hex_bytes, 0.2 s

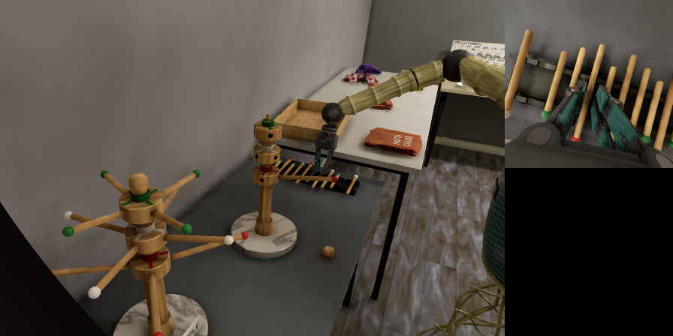R 296 697 1308, -14 95 -28, -89 0 46, 20. Camera 756, 1 47 88, 100 -2 0

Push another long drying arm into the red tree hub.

7BE8028B17F780A7FCD13
